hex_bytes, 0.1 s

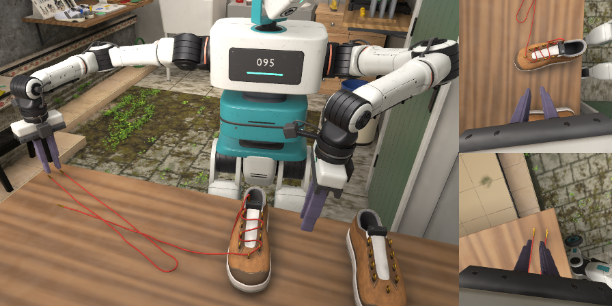R -537 644 907, 0 100 0, 68 0 74, 20. L 170 529 561, -14 99 2, 13 0 99, 24. Base. Camera 695, 1 54 84, 100 -1 0

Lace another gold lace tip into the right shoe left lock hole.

80F7F381A8008007F2D70800800800800800800CF0800800800
